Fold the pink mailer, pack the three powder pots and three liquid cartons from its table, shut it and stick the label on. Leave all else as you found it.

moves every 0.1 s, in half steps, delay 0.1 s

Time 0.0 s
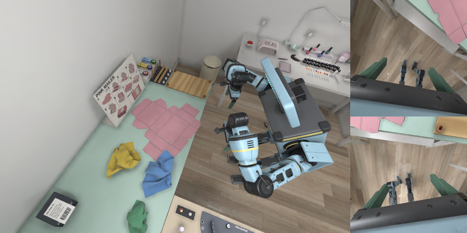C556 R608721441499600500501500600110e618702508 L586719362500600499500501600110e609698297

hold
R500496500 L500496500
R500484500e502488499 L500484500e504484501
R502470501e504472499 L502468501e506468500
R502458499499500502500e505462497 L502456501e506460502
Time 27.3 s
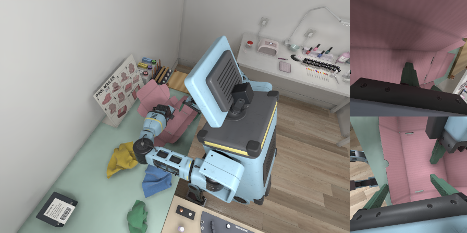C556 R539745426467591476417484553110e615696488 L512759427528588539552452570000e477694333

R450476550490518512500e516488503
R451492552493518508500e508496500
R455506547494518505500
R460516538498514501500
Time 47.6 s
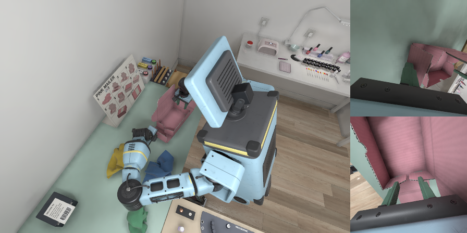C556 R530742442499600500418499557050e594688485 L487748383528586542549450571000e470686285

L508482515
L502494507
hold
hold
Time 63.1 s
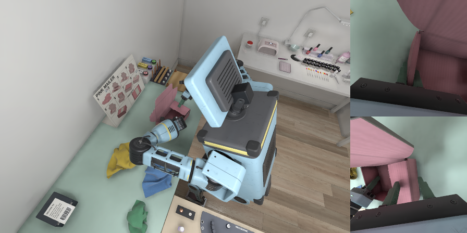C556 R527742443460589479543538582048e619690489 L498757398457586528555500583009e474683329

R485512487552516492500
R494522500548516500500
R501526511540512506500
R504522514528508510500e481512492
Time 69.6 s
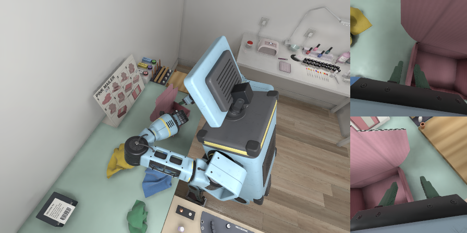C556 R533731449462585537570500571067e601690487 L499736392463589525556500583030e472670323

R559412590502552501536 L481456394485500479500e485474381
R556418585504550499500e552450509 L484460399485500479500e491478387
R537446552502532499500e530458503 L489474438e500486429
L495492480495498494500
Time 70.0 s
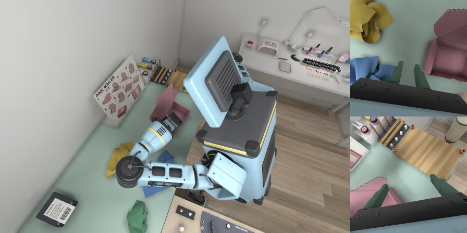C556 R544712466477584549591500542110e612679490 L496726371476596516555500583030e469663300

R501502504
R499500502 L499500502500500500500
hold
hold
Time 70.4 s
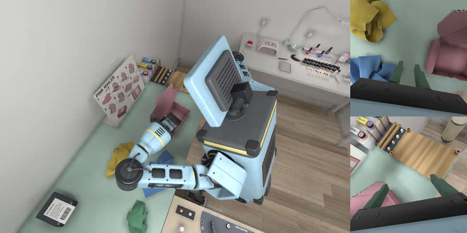C556 R545712467478584549592500540110e614676490 L496726370477596515555500583030e469663297

R500500500500502500500
B500498502
B499496504
B498493507
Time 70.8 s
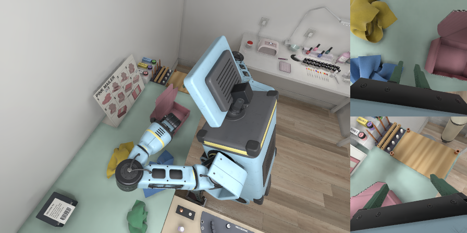C556 R545712467479584550592500540110e613676491 L496726370477596515555500584030e469663296

B498489510
B497486513
B497483516
B496481519
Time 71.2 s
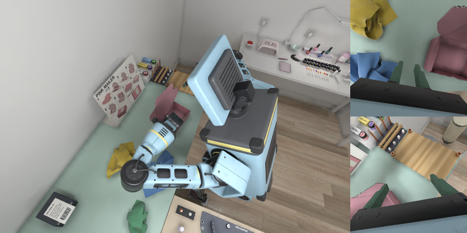C556 R544712469477584549590500543110e612676494 L499726370477596514552500585030e474663296

B496478522
B495475524
B495473526
B495471528
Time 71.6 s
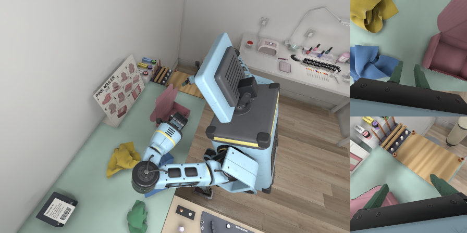C556 R543712473474584547587500549110e609676502 L504726371476596513546500589030e484663295

B494469530
B494467532
B494465533
B493464535
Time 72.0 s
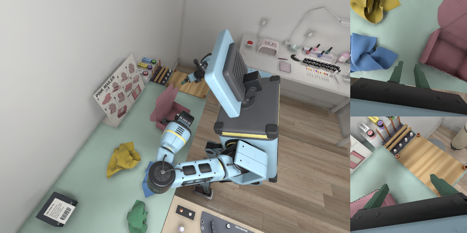C556 R541712477469584544582500557110e604676512 L511726372475596510538500593030e498663295

B493463536
B493462537
B493461537
B493461538
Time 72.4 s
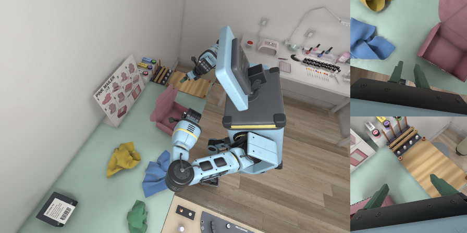C556 R537712483465584541576500566110e596676524 L520726375474596507527500596030e515663297

B493460538
B493460538
B493461538
B494462538
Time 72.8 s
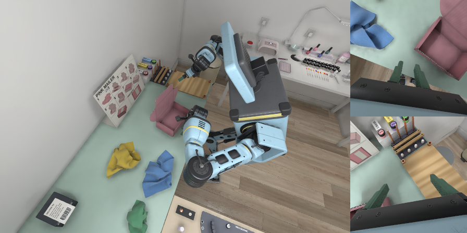C556 R533712488460584536567500574110e587676536 L528726379473596504516500599030e533663300

B494462537
B493463536
B493464534
B494466533
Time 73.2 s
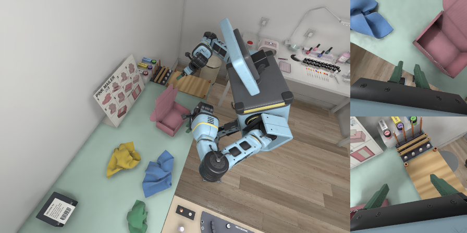C556 R529712492456584532559500581110e577676546 L536726383473596501505500600030e549663306

B494468531
B494470530
B495471528
B495473525
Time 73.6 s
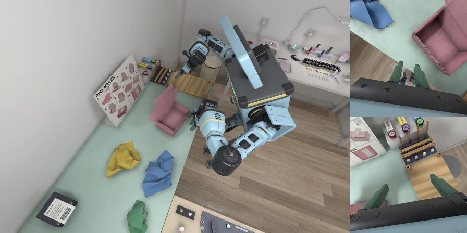C556 R524712495454584527551500586110e567676554 L542726388473596499495500600030e563663312

B495476523
B496479521
B497482518
B497485515
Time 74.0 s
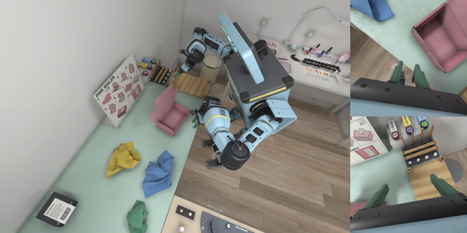C556 R521712498452584524545500589110e559676559 L546726392473596497488500599030e572663317

B497488512
B498490509
B499493506
B499497503
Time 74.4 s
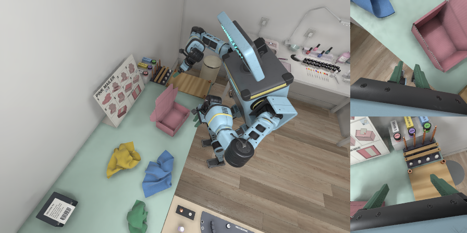C556 R520712499451584523542500591110e555676561 L548726393473596496485500599030e577663321

hold
hold
hold
hold
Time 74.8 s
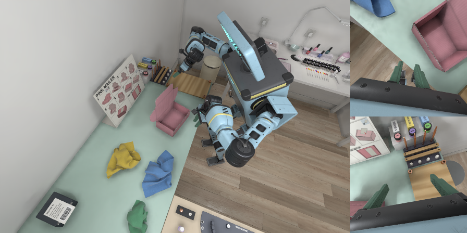C556 R520712498451584522541500591110e555676562 L548726393473596496485500599030e578663321

R457506527499498496460 L484498468
R416512552496498493460 L470494433
R400516564496498491460 L463494418
R400516564496496491471 L462494422
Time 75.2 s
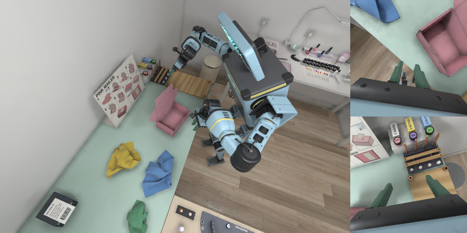C556 R508713506454586521541500591082e558677565 L544725384473596496485500599030e584664316

R400516564496496493500 L462494422e551502463
R399514566496498493500 L463494420e549502468
R398514564496498493500 L463494420e543504473
R398514564496496493500 L465496427
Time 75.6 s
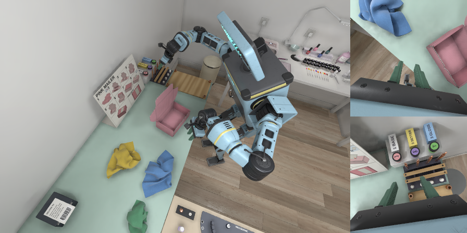C556 R486717520460590517539500592060e560678566 L536724367473596496485500599030e595665308

R400516564496496493500e471498473 L478496456
R405522568498498493500e468498468 L492500485
R415534569499498496500
R432544568
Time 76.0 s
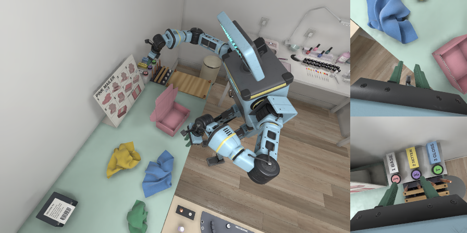C556 R465721534465593514537500593060e553678560 L533723359473596496485500599030e600666305

R460534544 L502500501
R482514520499500502500
hold
hold
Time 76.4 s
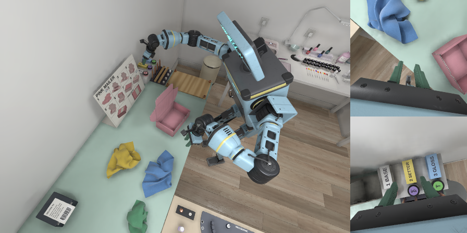C556 R457726542465593513536500593060e550681556 L533723359473596496485500599030e600666305

R500500500500500500500
hold
R498504501500500500494
R487524509
R475546514
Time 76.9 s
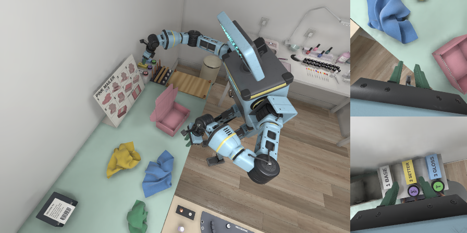C556 R457727542465593513536500593054e550681556 L533723359473596496485500599030e600666305

R473558515
R476556510
R484542506
R491524504
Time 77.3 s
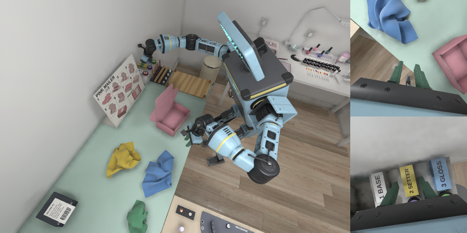C556 R451739545465593513536500593054e546685551 L533723359473596496485500599030e600666305

R497510503
hold
R500500500
hold
R500500500500500500475
hold
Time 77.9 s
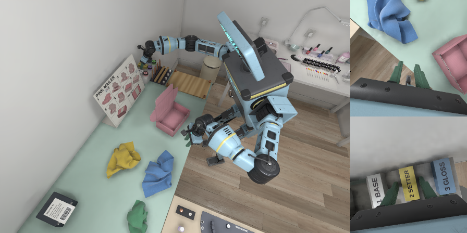C556 R451741545465593514536500593054e546687549 L533723359473596496485500599030e600666305

hold
hold
hold
hold
R500494500
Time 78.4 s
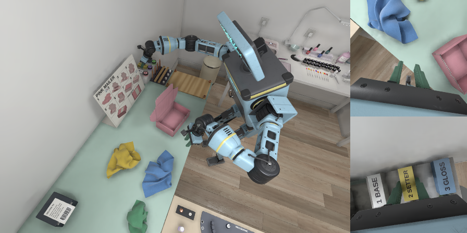C556 R451741545465593514536500593033e546687549 L533723359473596496485500599030e600666305

R501458498
R507422492e506460514
R533408472e520458533
R558418450e531470543
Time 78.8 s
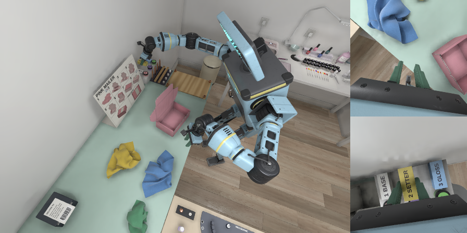C556 R452730544465593513536500593033e546683551 L533724359473596496485500599030e600666305

R578440433499502498500e532480541
R589462424499504496500
R597486418499506496500
R598500416497508495500
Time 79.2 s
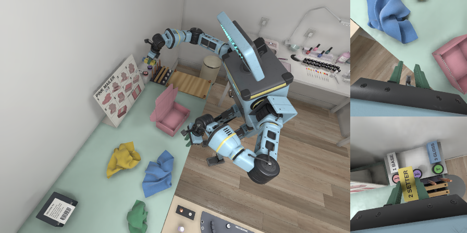C556 R470718529466593514538500593033e553678559 L533724359473596496485500599030e600666305

R599508417495508494500
R599508417497508495500e503500503
R598508416498508493500e492498491
R598508414498508493500e486502485
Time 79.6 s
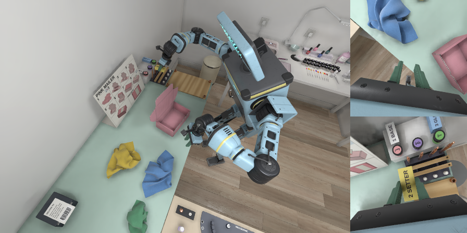C556 R491720511469594514543500590033e555678562 L533723359473596496485500599030e600666305

R600508415497508495500
R600508415497508495500
R598508414495508494500
R596508414495508494500e462494453
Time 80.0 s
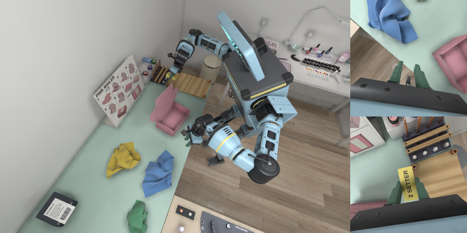C556 R513721493473595514549501587033e551679558 L533723359473596496485500599030e600666305

R595508411498508493500e452474436
R590506406497508495500e447462418
R573510394499508496500e442458393
R546512384501506498500e443472373
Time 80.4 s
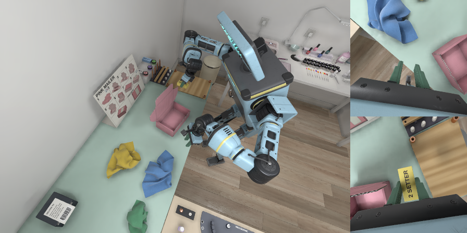C556 R532723473477596514554500584033e542675544 L533723359473596496485500599030e600666305

R510514380500504500500e455494370
R477514379501502502500e468504376
R455516383503500505500e479506379
R441516387502500507500e490506386
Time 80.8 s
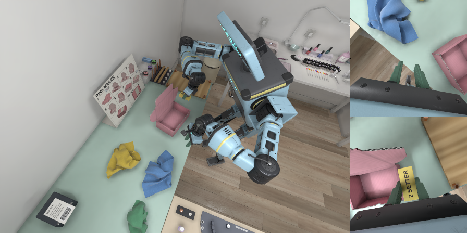C556 R532726448477596517556499583033e532672517 L533723359473596496485500599030e600666305

R435516389502500507500e499506391
R433514389502500507500e507506392
R435514389502498507500e516506390
R435518395502498507500e523510392
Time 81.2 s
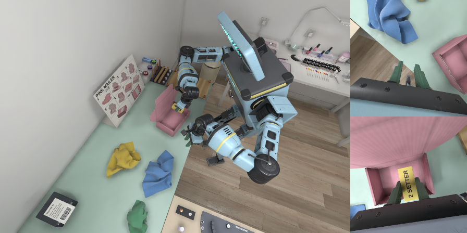C556 R519729424473594520557499582033e532673492 L533723359473596496485500599030e600666305

R442534420502498507500e524518411
R453550449 L500500500
R468538474
R484516491
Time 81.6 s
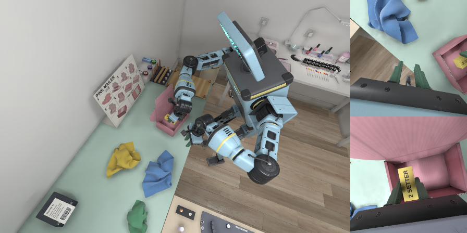C556 R508737408470593521557499582033e537677472 L533723358473596496485500599030e600666305

R494506498499500502500
R498502499
hold
hold
R489528509
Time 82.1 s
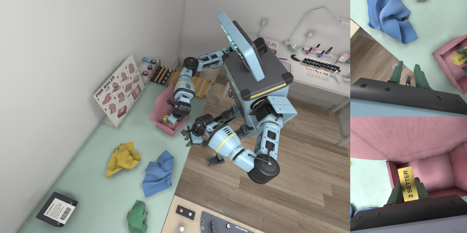C556 R506738408469593521557500582033e538679471 L533723359473596496485500599030e600666305

R480558517
R477572520
R479564515
R487546509e502520499
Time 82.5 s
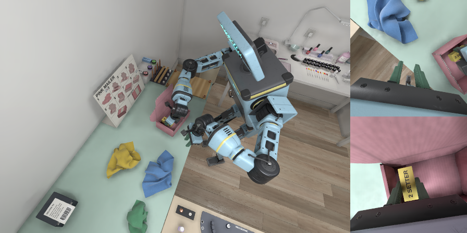C556 R503748411469593521557500582033e538684472 L533723359473596496485500599030e600666305

R494526505
R495516503
R497514503
R498508501
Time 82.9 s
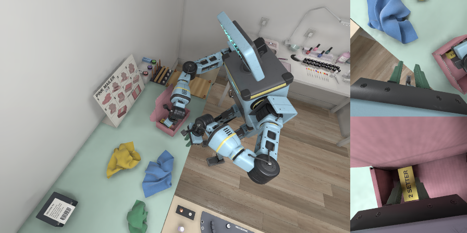C556 R501755412469593521557500582033e538688472 L533723359473596496485500599030e600666305

hold
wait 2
R500500500
hold
hold
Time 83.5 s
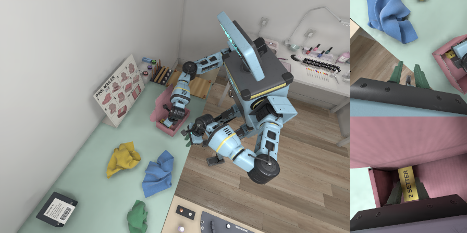C556 R500756412469593521557500582033e538688472 L533723359473596496485500599030e600666305

hold
R500500500500500500515 L498500472
R501492498500500500508 L494500444
R511450491 L493500431
R525404486 L495500432
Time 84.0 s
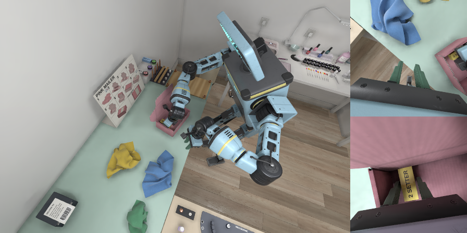C556 R500755412469593521557500582045e538688472 L532723353473596496485500599030e604667303

R537386496e490436514 L496500434
R545396517499502498500e485438529 L495500438
R553428555499502496500 L497500462
R560464588498500493500
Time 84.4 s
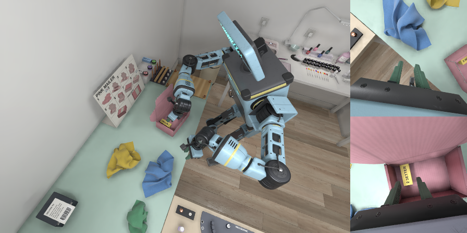C556 R508733412469593520557501582041e536676476 L532723338473596496485500599030e611669300

R565482607496500493500
R567488611496502493500e488494618
R569490612498502493500e497484610 L500500500
R569490614498500493500e507464612
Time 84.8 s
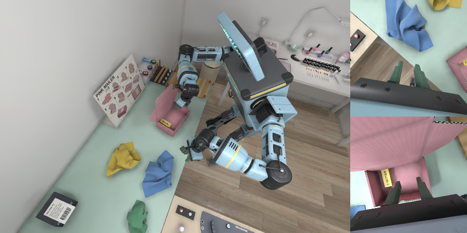C556 R522727433473595517557501582041e531673499 L531723337473596496485500599030e612669300

R564490617498500493500e516470617
R553486618498500493500
R523490621500498494500
R485490621499496496500
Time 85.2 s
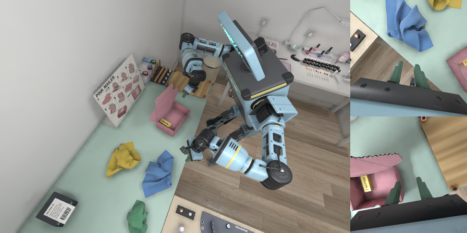C556 R535725457477596515556501583041e534668524 L531723337473596496485500599030e612668300

R446492607501494498500
R413494589504492501500
R395494575503492503500e539500559
R389494567503492505500e529496538
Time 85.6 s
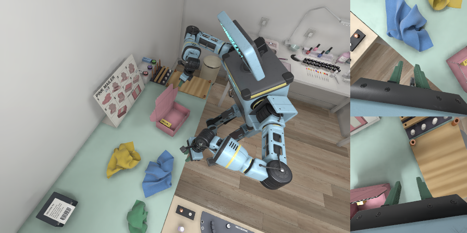C556 R525723480477596514552501585041e545669549 L532723337473596496485500599030e612668300

R385494564503490505500e520496525
R385494564503490505500e512508516
R385496566503492505500
R385496564503492505500
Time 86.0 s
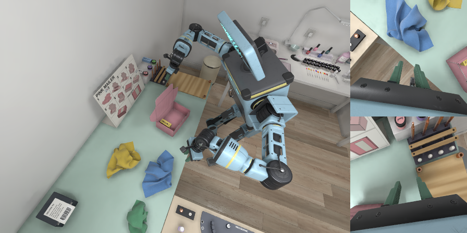C556 R500721495473595513546501589041e549669555 L531724337473596496485500599030e612669300

R383494564504490507500
R384496562504490507500
R384496562503492505500e481500473
R386502562503492505500e473500463
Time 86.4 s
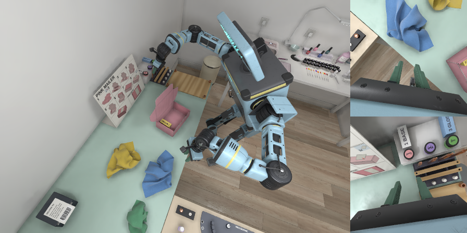C556 R475720509469594514540500592041e548671554 L531723337473596496485500599030e612669300

R395520561503494505500e473512459
R408540556501496504500e468520453
R439536536
R473516515
